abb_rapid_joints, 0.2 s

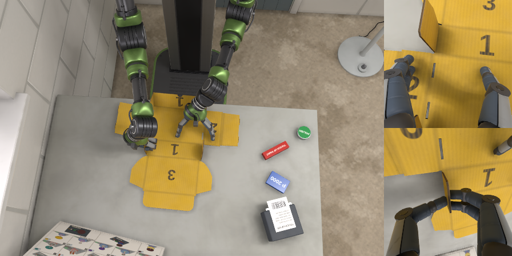R joints -14 26 67 -28 -98 -77, 616 -116 41, 5 21 -98, 2 98 21, 0, tips 0 -8 128, 12 7 130, -12 7 130. L joints -14 -5 96 36 -56 81, 546 78 20, 56 5 -83, 2 -100 -4, 126, tips 0 73 145, 12 -72 146, -12 -73 147. Torso joints 750. Base. Camera 969 108 1435, -30 -3 -95, -8 100 -1
T_ROB_R: MoveAbsJ [-13.7,26.3,66.8,-27.9,-97.9,-76.8], vmax, fine, tool0;
T_ROB_R: g_MoveTo 0.0;
T_ROB_R: Set_thumb [0.0,-7.6,128.2];
T_ROB_R: Set_index [11.5,7.0,129.6];
T_ROB_R: Set_middle [-11.5,7.0,129.8];
T_ROB_L: MoveAbsJ [-13.7,-4.6,96.1,35.6,-56.4,80.6], vmax, fine, tool0;
T_ROB_L: g_MoveTo 126.1;
T_ROB_L: Set_thumb [0.0,73.3,145.4];
T_ROB_L: Set_index [11.5,-71.7,146.4];
T_ROB_L: Set_middle [-11.5,-72.5,146.7];
Set_torso [749.9];
Set_base [0.0,0.0,0.0];

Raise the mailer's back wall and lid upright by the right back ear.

T_ROB_R: MoveAbsJ [-13.6,26.6,66.6,-27.9,-98.0,-77.0], vmax, fine, tool0;
T_ROB_R: Set_thumb [0.0,2.3,121.9];
T_ROB_R: Set_index [11.5,-0.4,124.7];
T_ROB_R: Set_middle [-11.5,-1.4,125.0];
T_ROB_L: MoveAbsJ [-13.6,-4.1,93.2,36.1,-55.4,79.5], vmax, fine, tool0;
T_ROB_L: g_MoveTo 113.9;
T_ROB_L: Set_thumb [0.0,57.3,150.4];
T_ROB_L: Set_index [11.5,-72.1,146.3];
T_ROB_L: Set_middle [-11.5,-38.5,151.7];
Set_torso [748.7];
Set_base [0.0,-0.1,0.0];
